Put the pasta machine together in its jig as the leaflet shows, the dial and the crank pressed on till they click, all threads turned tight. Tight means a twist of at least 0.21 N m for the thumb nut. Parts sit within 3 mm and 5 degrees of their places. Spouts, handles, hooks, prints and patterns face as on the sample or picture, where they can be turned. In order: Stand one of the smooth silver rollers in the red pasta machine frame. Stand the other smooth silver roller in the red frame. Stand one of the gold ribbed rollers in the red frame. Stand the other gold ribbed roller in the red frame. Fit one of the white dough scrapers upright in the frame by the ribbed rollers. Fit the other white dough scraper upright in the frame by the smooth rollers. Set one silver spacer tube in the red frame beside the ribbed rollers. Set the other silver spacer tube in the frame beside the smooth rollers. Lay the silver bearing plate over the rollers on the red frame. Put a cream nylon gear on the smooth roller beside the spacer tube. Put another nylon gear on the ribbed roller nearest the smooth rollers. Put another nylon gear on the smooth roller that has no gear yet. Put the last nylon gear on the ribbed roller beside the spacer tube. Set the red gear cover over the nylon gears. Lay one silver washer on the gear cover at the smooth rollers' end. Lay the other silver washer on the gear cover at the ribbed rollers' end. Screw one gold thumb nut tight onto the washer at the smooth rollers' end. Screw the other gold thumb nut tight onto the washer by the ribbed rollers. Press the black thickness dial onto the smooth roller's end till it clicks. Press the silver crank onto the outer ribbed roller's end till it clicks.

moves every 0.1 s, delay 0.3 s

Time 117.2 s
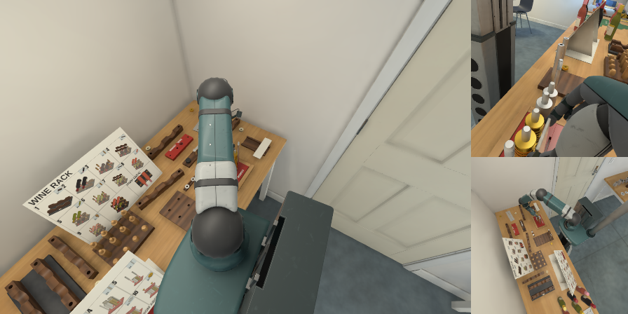C555 R495697394544587477447504415026t515519624i515574625m506545565e487593366 E435555

hold
Rt501503500i501497500
Rt500501500i500500501
Rt500498500i500502500
Rt500496500i500504500
Rt500495500i500504499
Rt500497500i500504500m500500501
Rm500499505
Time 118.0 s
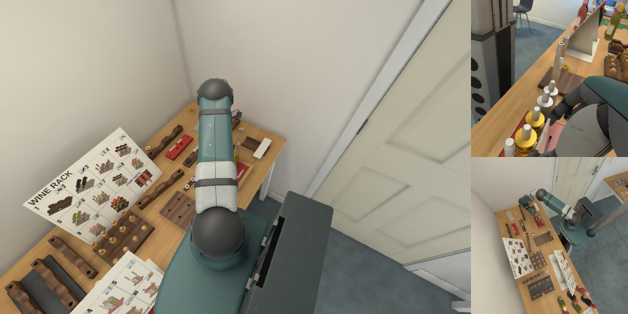C555 R495697394544587477447504415029t515517624i515576626m506545565e487593366 E435555

Ri500501500m500500506
R500497500m500500506
R500492500m500499504
R499486500500499501500m500499503
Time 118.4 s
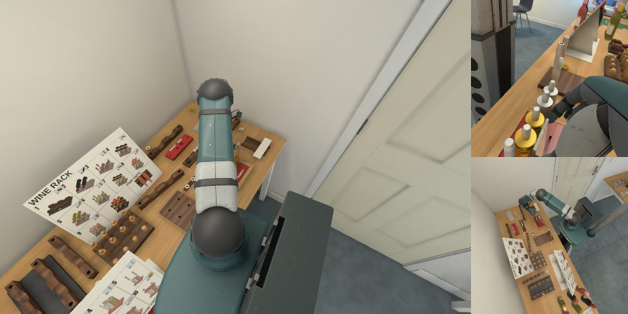C555 R495697394544587477447504415033t515514624i515580626m506544569e487593366 E435555

R496481502
R494479504500498500500
R492480504
R494485503500499500500
